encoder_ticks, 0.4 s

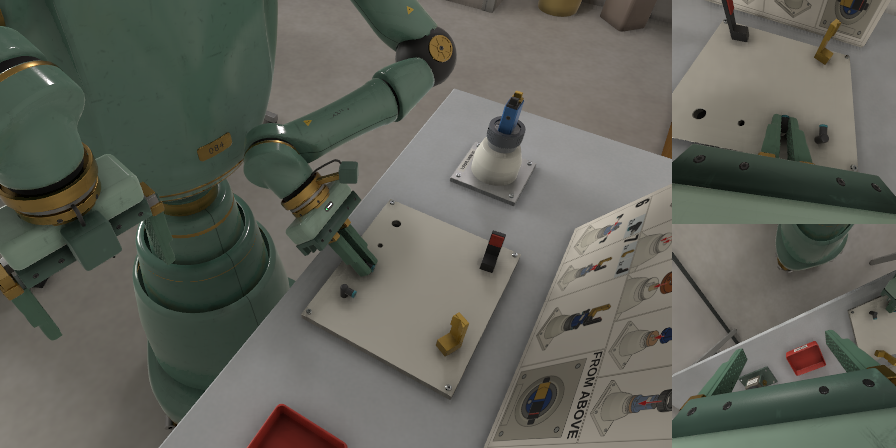R joints 111 64 -102 135 128 -105 103, 348 -250 226, 0 0 -100, 0 100 0, 110. L joints 57 18 -103 112 50 -132 -19, 401 66 17, 71 18 -68, 25 -97 0, 10. Torso joints 336. Base. Camera 703 -303 635, -47 48 -74, 71 70 0
3312,2779,893,3584,3506,856,3219,110,2691,2250,872,3326,2618,546,1834,10,336,0,0,2048

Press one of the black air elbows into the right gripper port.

3312,2778,893,3584,3506,856,3220,110,2704,2264,896,3367,2653,531,1814,0,336,0,0,2048
